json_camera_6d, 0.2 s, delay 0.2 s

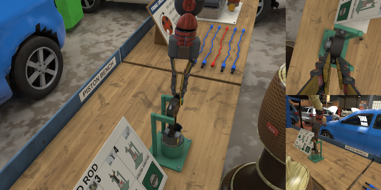R 118 -18 818, -4 86 50, -99 -9 8, 12. Base. Camera 814, -5 -76 -65
{"arm": {"position": [0.118, -0.018, 0.818], "rotation": [-0.111, 0.494, -0.862, -0.993, -0.089, 0.077], "gripper": 0.012}, "base": [0.000, 0.000, 0.000]}

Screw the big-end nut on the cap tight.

{"arm": {"position": [0.120, -0.016, 0.817], "rotation": [-0.830, 0.257, -0.494, -0.556, -0.431, 0.710], "gripper": 0.007}, "base": [0.000, 0.000, 0.000]}
